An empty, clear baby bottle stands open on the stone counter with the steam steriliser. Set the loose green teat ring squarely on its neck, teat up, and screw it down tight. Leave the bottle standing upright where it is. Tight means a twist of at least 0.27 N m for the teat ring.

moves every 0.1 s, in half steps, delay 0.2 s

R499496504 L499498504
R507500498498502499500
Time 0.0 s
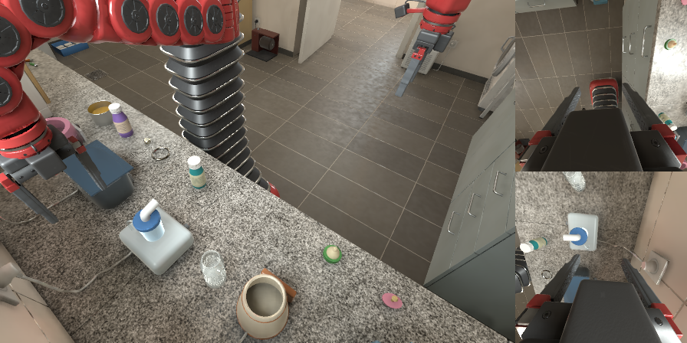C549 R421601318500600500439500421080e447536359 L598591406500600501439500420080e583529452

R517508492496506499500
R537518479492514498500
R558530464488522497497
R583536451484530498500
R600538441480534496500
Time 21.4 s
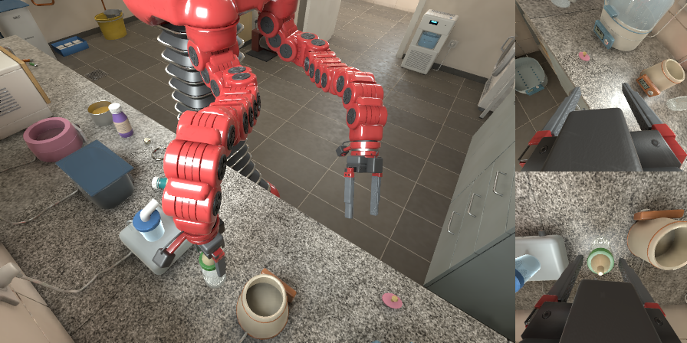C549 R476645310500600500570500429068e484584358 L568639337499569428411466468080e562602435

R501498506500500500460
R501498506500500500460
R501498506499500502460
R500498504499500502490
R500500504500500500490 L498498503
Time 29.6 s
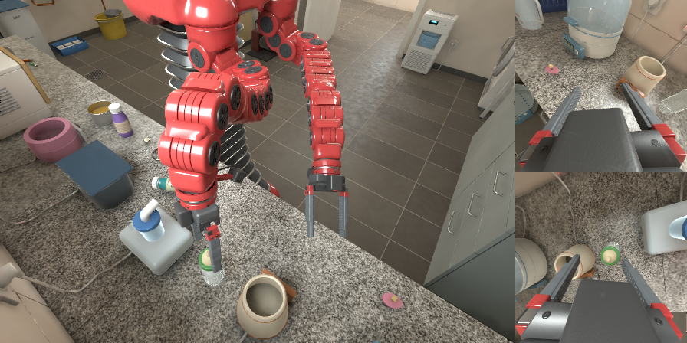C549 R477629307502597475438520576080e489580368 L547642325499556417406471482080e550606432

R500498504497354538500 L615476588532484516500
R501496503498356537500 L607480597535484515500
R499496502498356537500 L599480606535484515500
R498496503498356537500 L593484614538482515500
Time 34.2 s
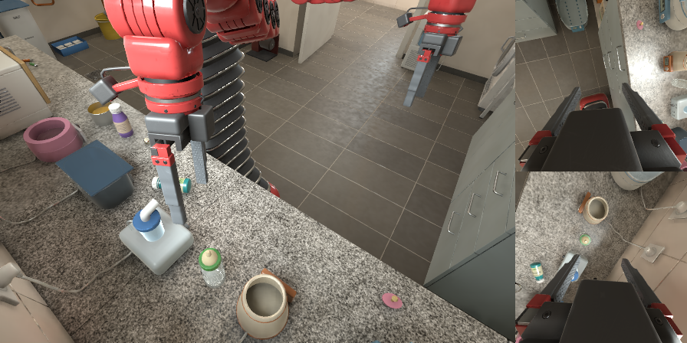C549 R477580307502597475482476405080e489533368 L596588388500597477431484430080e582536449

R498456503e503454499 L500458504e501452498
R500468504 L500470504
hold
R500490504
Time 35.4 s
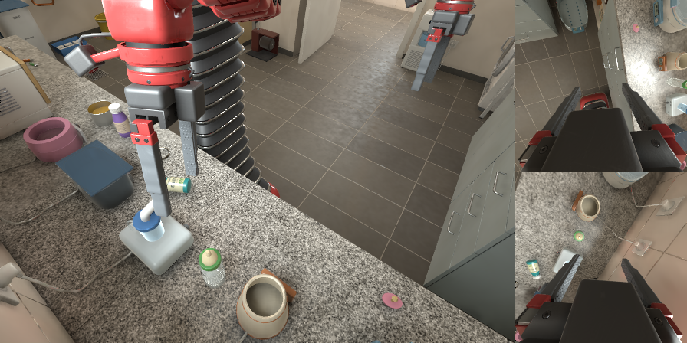C549 R473572303498595470481470406080e489523368 L596579388500597477431483430080e582525449

R389512422455508521500e441594500
R374510434457504520500e413602506
R365512459462502518500e383610516
R360516484470500514500e356606524
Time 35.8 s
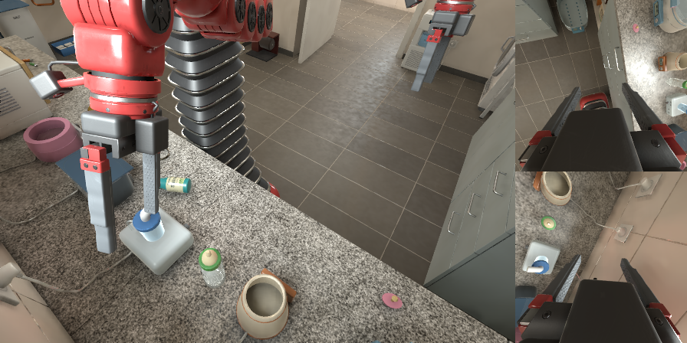C549 R459575290488587452481450415077e483533366 L596579388500597477431484430080e582525449

R364520513478498512500e340596535
R368528536487496509500e332580544
R375542558497496505497e333570553
R384552573505496503500e341564552
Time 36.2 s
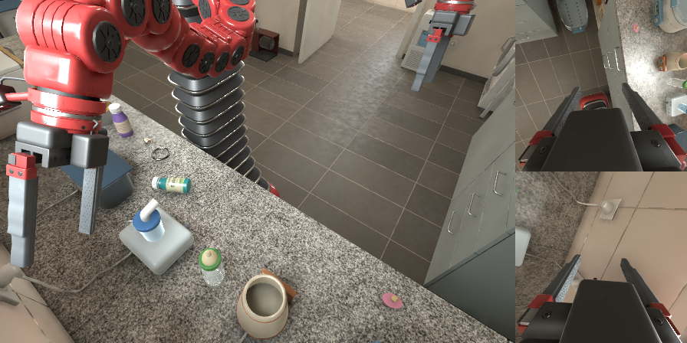C549 R437577287480577439485436425077e463549369 L596579388500597477431484430080e582525449

R395564587511496502500e353564555
R405570593513496501500
R416580601515496498500
R432588606519496496500
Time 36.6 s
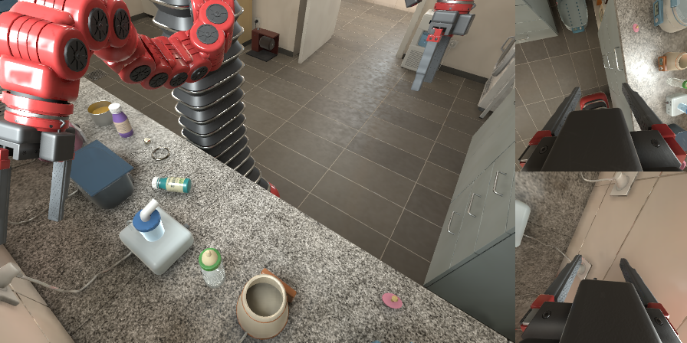C549 R420585297478577440488437423074e438559377 L596579388500597477431484430080e582525449

R446596610523498493500
R460598610523498493500 L500498504
R472604610524496492500
R484606611525496490497
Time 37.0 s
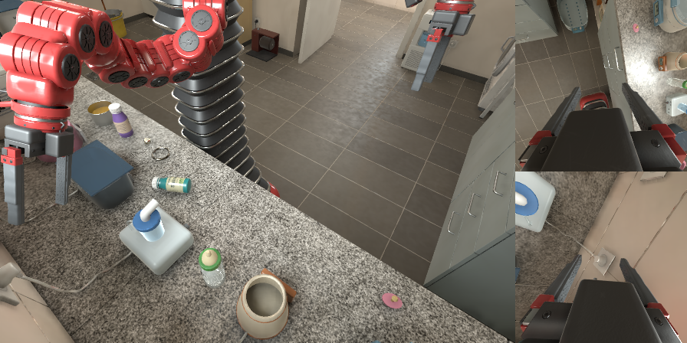C549 R409598312480583447488445418074e422567389 L596579388500597477431484430080e582524449

R495606611525496487497
R506606613526496486500
R515604614527496484500
R523604617527496484500
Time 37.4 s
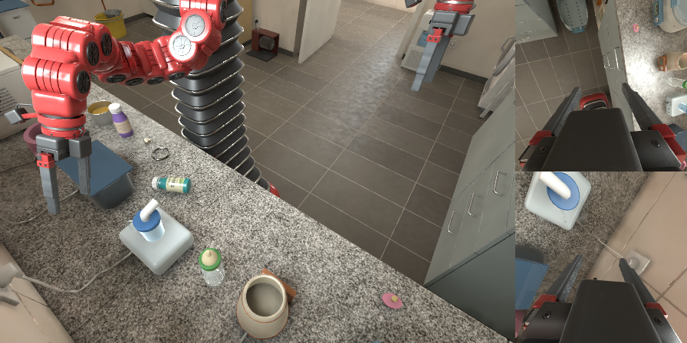C549 R407615329484589458488456411071e414574401 L596579388500597477431484430080e582525449

R530600616527496484500
R537598616526496481500
R546594617527496480500e496542562
R550588618526498478500e498534563
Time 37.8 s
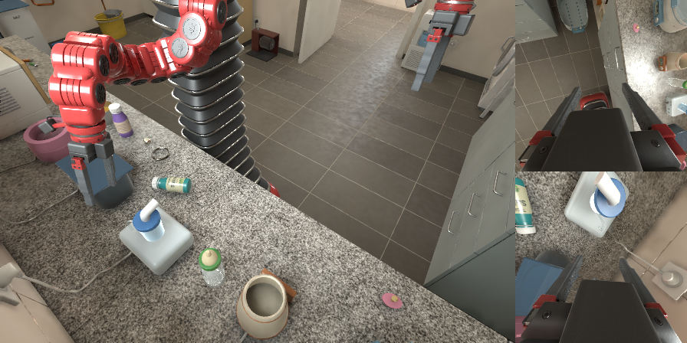C549 R410631346492595470486469406071e411582411 L596579388500597477431484430080e582525449

R557584619526498478500e501534565
R561578620524498477500
R565572617524498477500
R565564610524498477500
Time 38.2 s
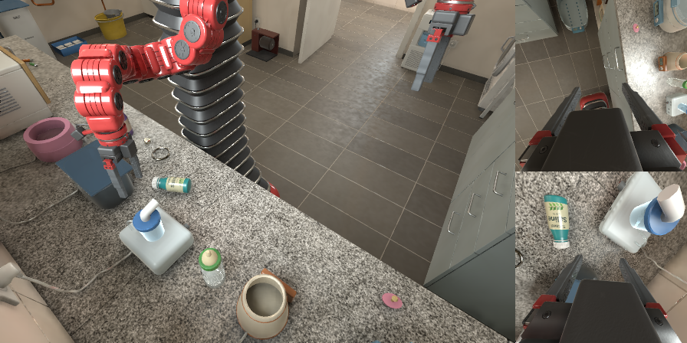C549 R418645363503598482485483403071e411588422 L596579388500597477431484430080e582525449

R556548590519498481500
R544534569514498485500
R529518544509500489500
R516508527
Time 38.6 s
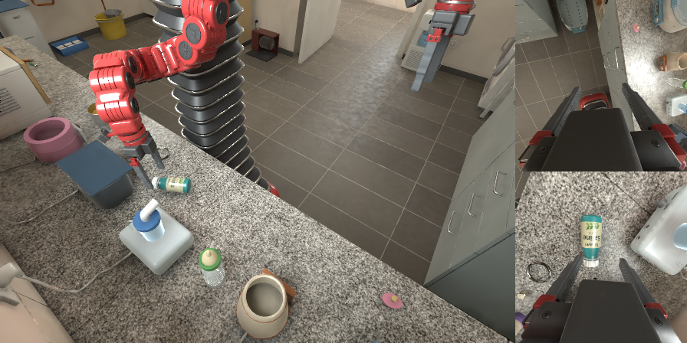C549 R427656379513599494485496401071e412594431 L596579388500597477431484430080e582525449

hold
R504500509
hold
hold
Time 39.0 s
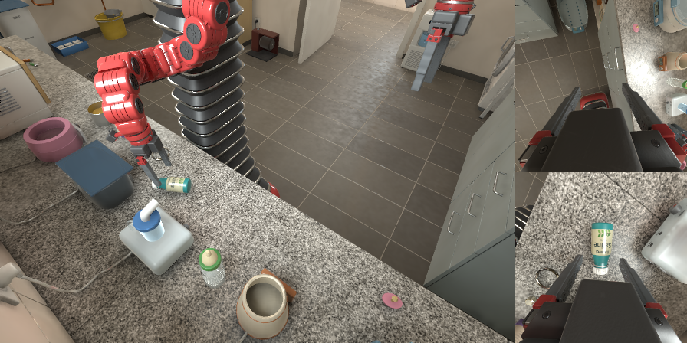C549 R430657383517599497485499401071e413597434 L596579388500597477431484430080e582525449

hold
R503508502501498498500
R509520501501496498500
R515538498501492498500
R520554499500490500500
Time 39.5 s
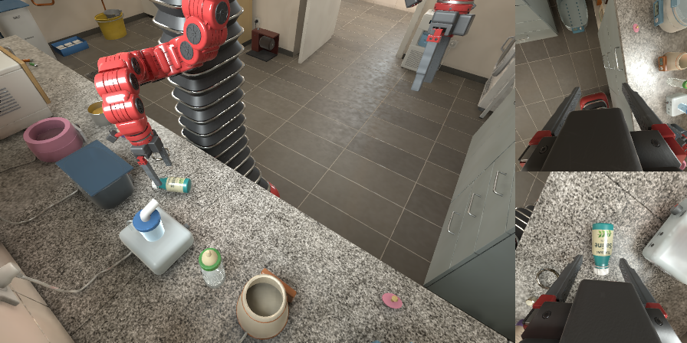C549 R430658383517598497485500401071e413597434 L596579388500597477431484430080e582525449

R522562500
R515562502
R511550502
R506538502
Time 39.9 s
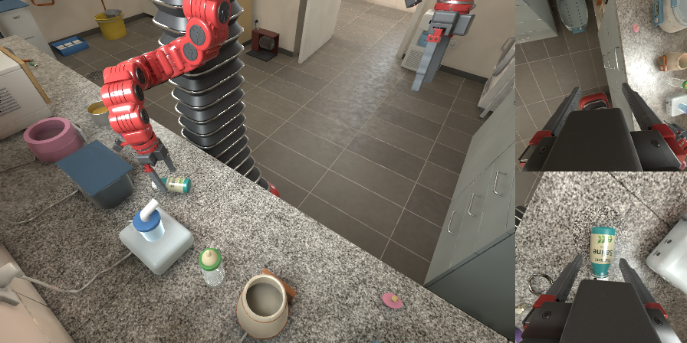C549 R433665383518598499489501401071e416601433 L596579388500597477431484430080e582525449

R505524503
hold
hold
R499498502500500500460
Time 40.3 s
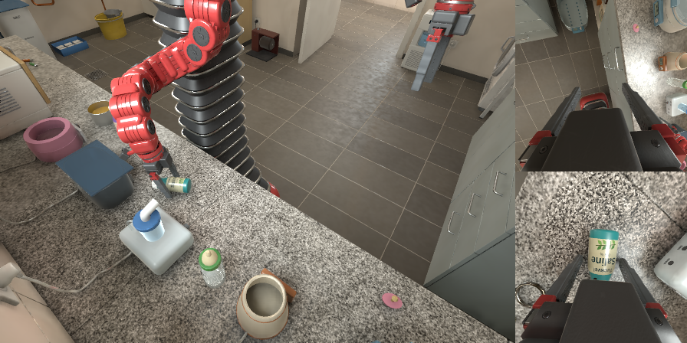C549 R435673383518598499490501401071e418604433 L596579388500597477431484430080e582525449

R499498502500500500460
R499498502500500500460
R498498503500500500460
R498496503500500500460
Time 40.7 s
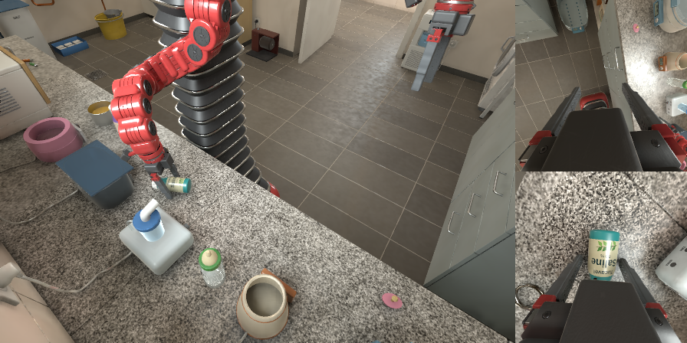C549 R435673383518598499490501401068e418604433 L596579388500597477431484430080e582525449

R500496504500500500490
R501496503500500500490
R501498503500500500490
hold
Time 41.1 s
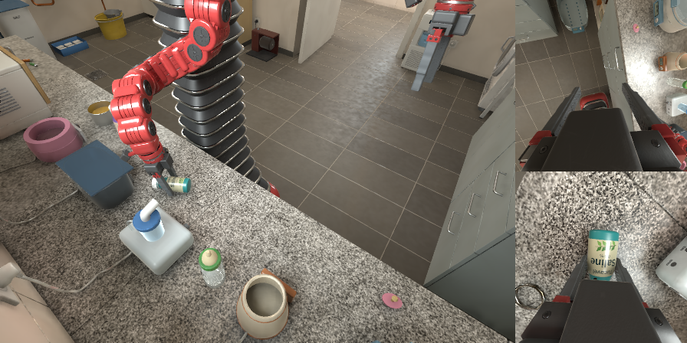C549 R435673383518598499490501401047e418604433 L596579388500597477431484430080e582525449

hold
hold
hold
hold
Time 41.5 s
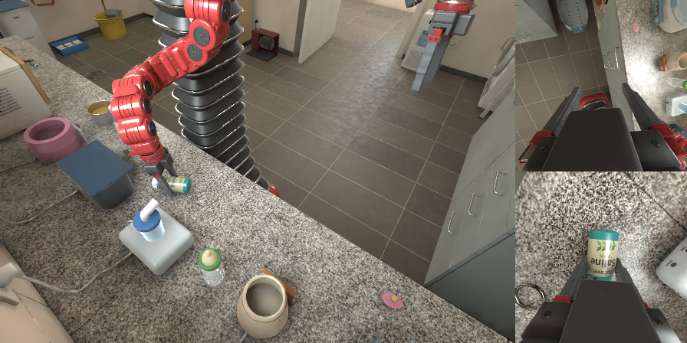C549 R435673383518598499490501401047e418604433 L596579388500597477431484430080e582525449

hold
hold
R502498501
hold
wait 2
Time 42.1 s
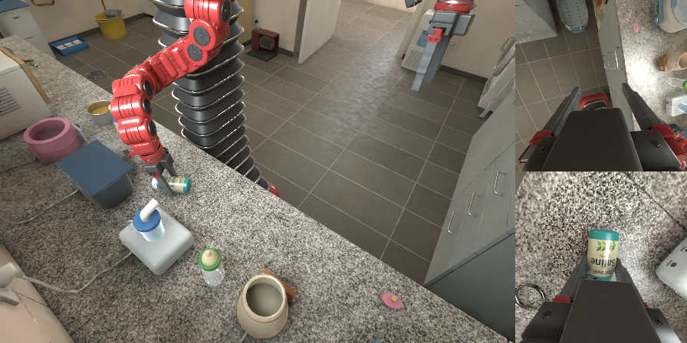C549 R435673383518598499490501401047e419604433 L596579388500597477431484430080e582525449

hold
R499482502
R502464501497500501500
R513444491497496501500
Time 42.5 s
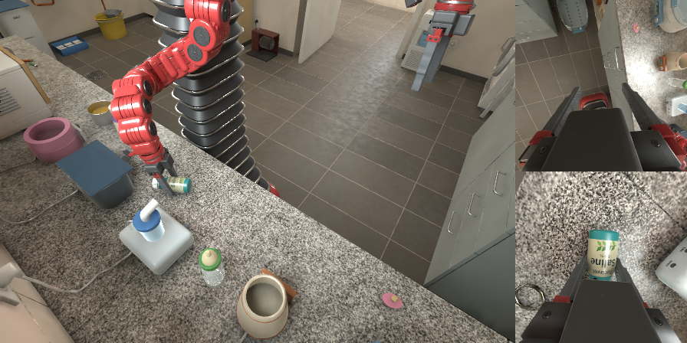C549 R435673383518598499490501401047e419604432 L596579388500597477431484430080e582525449

R528436478494490501500
R555444459490480501500e510478459
R577458440483470504500e521480449
R598470432479464503500e532486442
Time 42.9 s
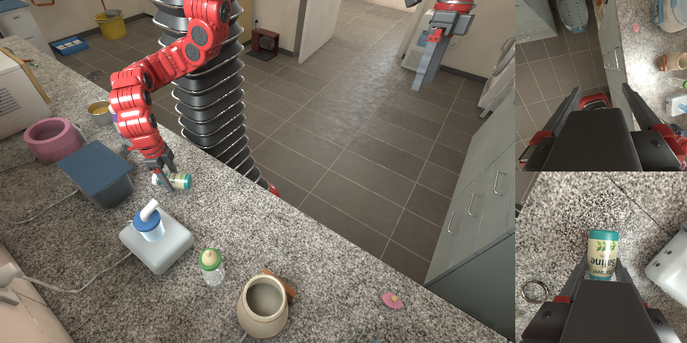C549 R437666381517599497492499400047e418602432 L596579388500597477431484430080e582525449

R609478430477462502500
R617480435476462501500
R620482442476462501500
R623482448476464501500
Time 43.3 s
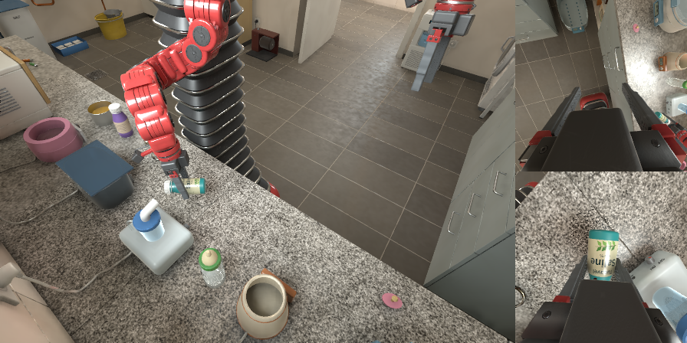C549 R452661370516598491511489401047e422599423 L596579388500597477431484430080e582525449

R626480452475464503500
R630482457475464503500
R631482463473466504500
R629486469471466508500
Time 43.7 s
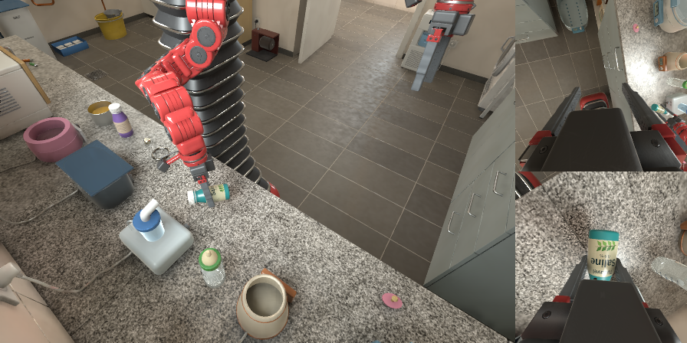C549 R471659361517597482530477408047e431600415 L596579388500597477431484430080e582525449

R626488474468466513500
R610492476465468518500
R591496477463474524500e579512489
R561498479462480530500e574518500
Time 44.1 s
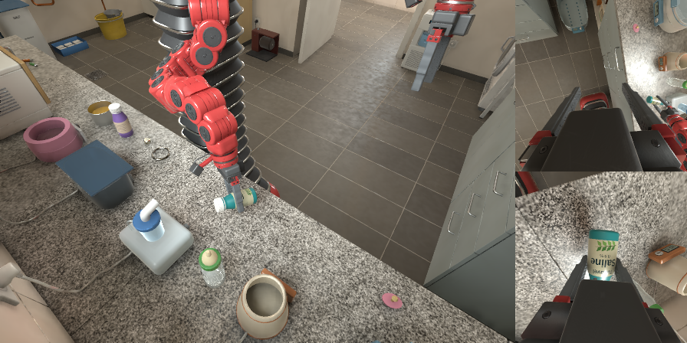C549 R491658355516594471548466419047e442601409 L596579388500597477431484430080e582525449

R533498481462486533500e565520506
R508494479463490536500e554520513
R489490481463496536500e542518515
R473484483464498538500e536522521
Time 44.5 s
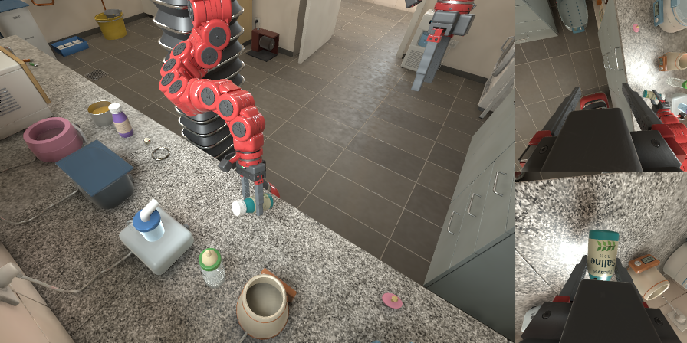C549 R501658351506588454562461432047e453603408 L596579388500597477431484430080e582525449

R465478485464500538500e529520521
R458470487464502538500e524522525
R454466494464504538500e521526530
R448462503462504537500e515530536
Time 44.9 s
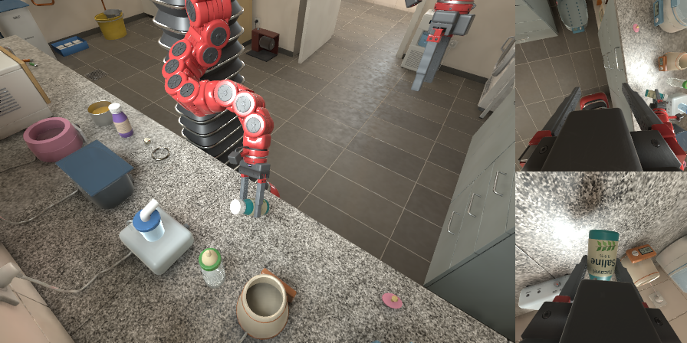C549 R497656348490577438571462441047e458606411 L596579388500597477431484430080e582525449

R447458509462506537500e511532538
R441460522462506537500e505538544
R437462536464508538500e500538545
R435472553466508538500e497552557
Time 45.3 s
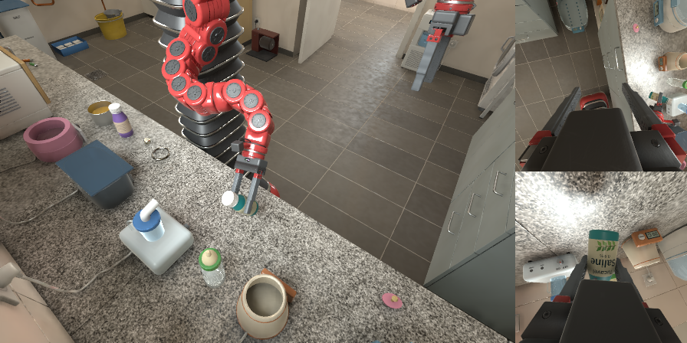C549 R489651348474560424577466447047e460610416 L596579388500597477431484430080e582525449

R428484568472510537500e494574584
R422500581477510535500e487584606
R412512593485512535500e479580617
R406522599491510537500e471564617
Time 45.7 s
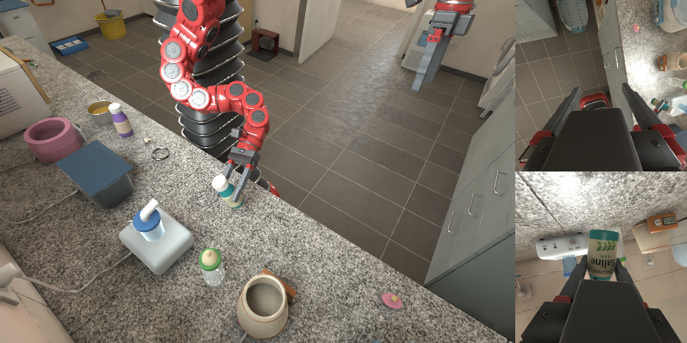C549 R480648356462540416582472450047e459617426 L596579388500597477431484430080e582525449

R404526602496510536500e465548618
R404524598499510535500e466534620
R404522595499508535500e470522625
R418516580501506532500e478510616
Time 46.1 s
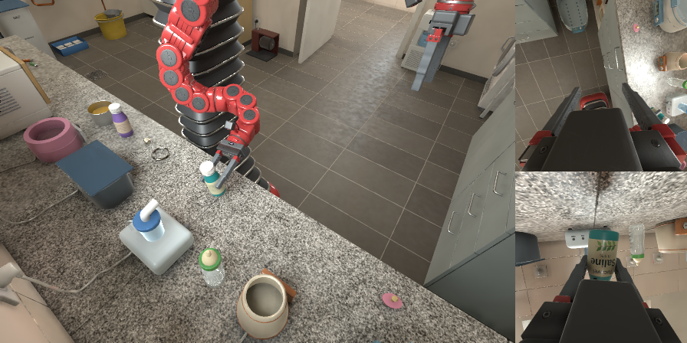C549 R467651370452527417583484447047e455628444 L596579388500597477431484430080e582525449

R437510564501504524500e490502598
R459506545502502515500e500498571
R476504527501502510500e505498548
R489502514501500506500e506500528
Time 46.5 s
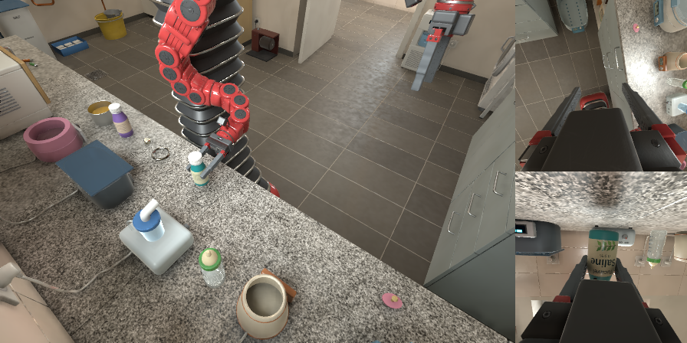C549 R454653382446519418583497444047e450631462 L596579388500597477431484430080e582525449

hold
hold
hold
hold
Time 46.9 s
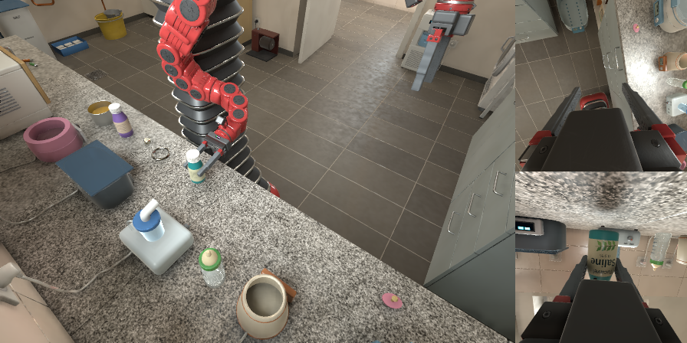C549 R452654384445518418583500444047e450630468 L596579388500597477431483430080e582525449

hold
R498506503e507504504
R496516502e512506510
R496526502e519510515
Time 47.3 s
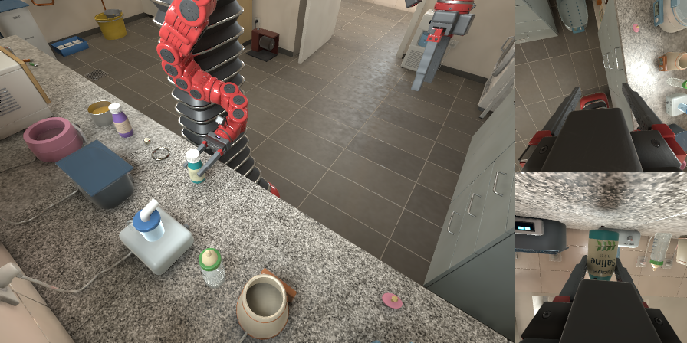C549 R452654384445518418583500444047e450630468 L596579388500597477431483430080e582525449

R496532502500502500500e519510512
R496530502
R496524502
R499518502
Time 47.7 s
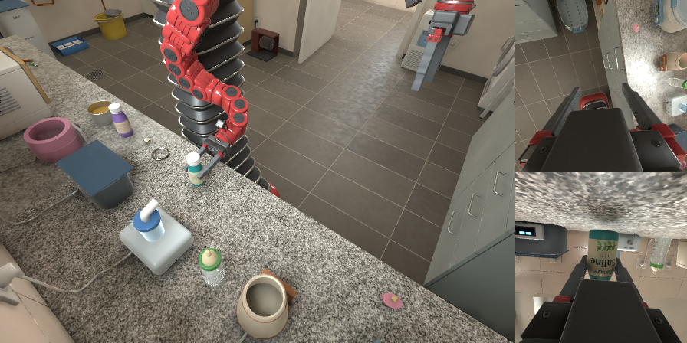C549 R452658384444517419582500443047e453632470 L596579388500597477431483430080e582525449

R499514502500500500531
hold
hold
hold
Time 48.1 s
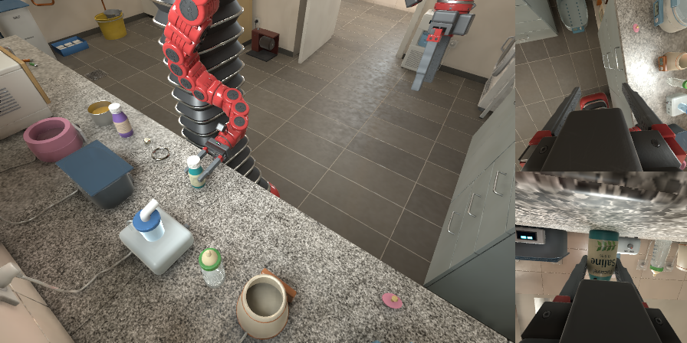C549 R452661384444517419582500443047e454633470 L596579388500597477431483430080e582525449

hold
hold
R500498504
R504496509
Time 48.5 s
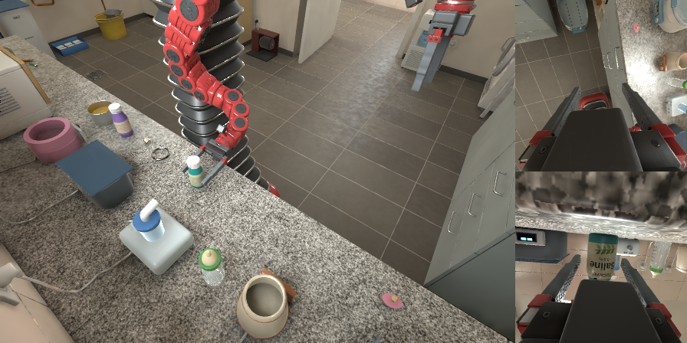C549 R452662384444517419582500443078e454633470 L596579388500597477431483430080e582525449

R510492518
R520486532e521490535
R529480544e534484550
R534474555500500500500e537478557
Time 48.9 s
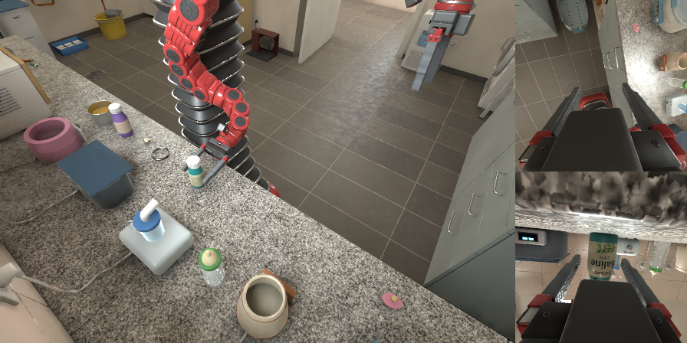C549 R453662386444517419582500443078e454633470 L596579388500597477431483430080e582525449

R538470560
R539464561
R537460557
R529462547
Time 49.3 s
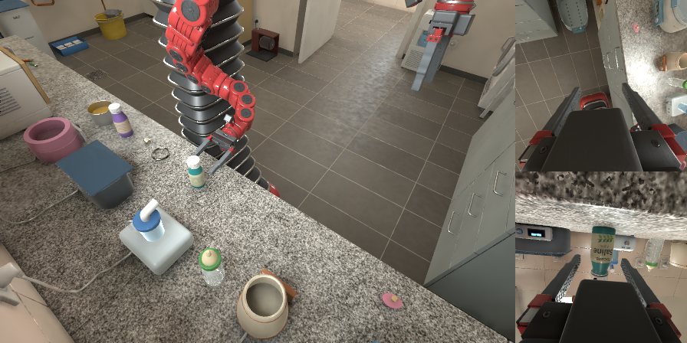C549 R458658394444518419583500444078e459630478 L596579388500597477431483430080e582525449

R521470535
R512480522
hold
hold
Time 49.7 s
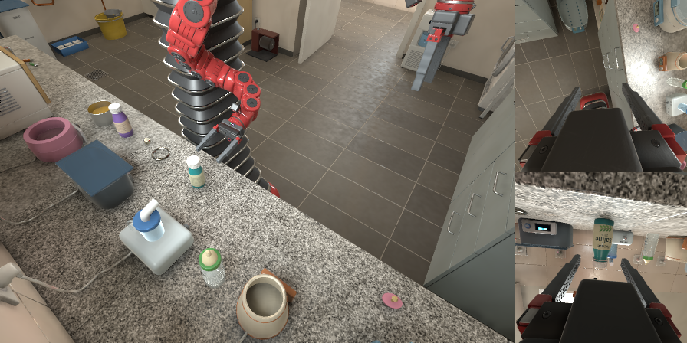C549 R463653401444518419583501444078e462626484 L596579388500597477431483430080e582525449

hold
hold
hold
hold
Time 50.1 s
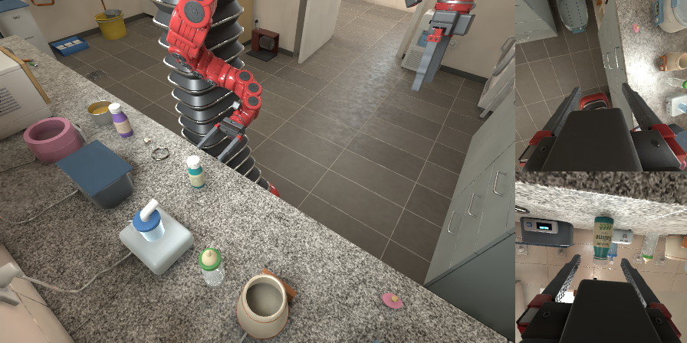C549 R463652402444517419582501443078e463625485 L596579388500597477431483430080e582525449

hold
hold
hold
hold
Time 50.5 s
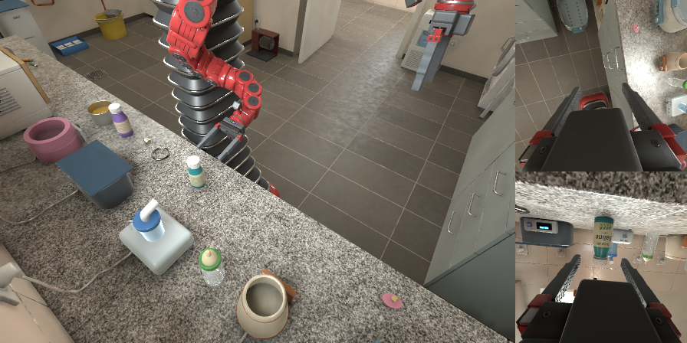C549 R463652402444517419582501443078e463625485 L596579388500597477431483430080e582525449

hold
hold
hold
hold
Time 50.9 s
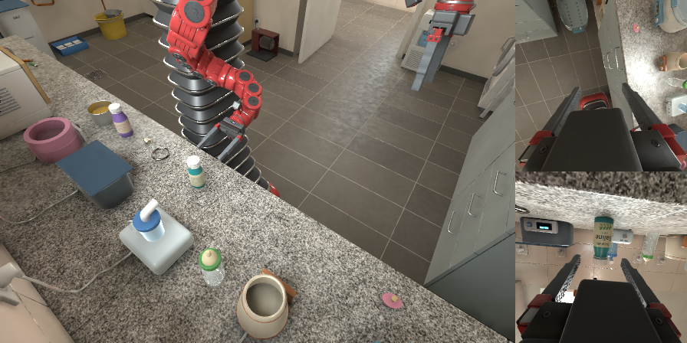C549 R463652402444517419582501443078e463625484 L596579388500597477431483430080e582525449

done
